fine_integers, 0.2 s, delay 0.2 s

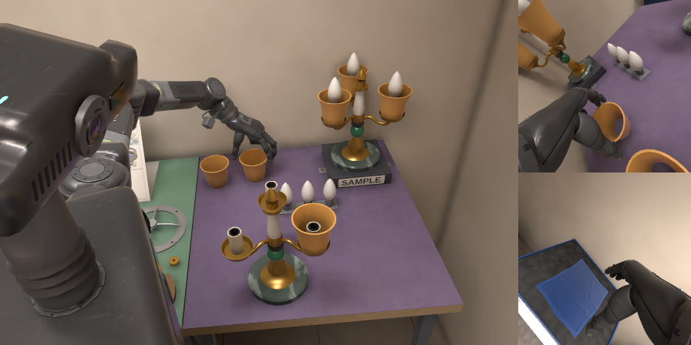R 338 -517 511, 0 0 -100, 100 0 0, 96, tips 15 -12 123, 21 106 124, 4 106 125, -13 107 122, -28 104 102. L 384 643 78, 0 0 -100, -87 50 0, 94, tips 15 8 124, 24 -101 126, 6 -101 125, -10 -41 66, -21 -39 60. Base. Camera 91 -308 811, 24 74 -62, 93 -37 -8
33819,-51679,51074,22190,22200,52,9600,1493,-1203,12306,2112,10565,12424,394,10633,12532,-1255,10668,12163,-2816,10435,10223,38365,64313,7808,15701,-27198,-38,9388,1501,792,12431,2415,-10076,12552,620,-10116,12516,-990,-4065,6628,-2149,-3877,5977,0,0,0

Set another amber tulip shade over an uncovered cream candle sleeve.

33828,-51686,51067,22191,22201,54,9600,1492,-1200,12307,2112,10562,12425,393,10631,12533,-1256,10666,12164,-2816,10434,10224,38422,64270,6946,15724,-27211,-40,9353,1507,786,12434,2411,-10081,12549,616,-10134,12514,-992,-4071,6634,-2128,-3873,5980,9,-1,0
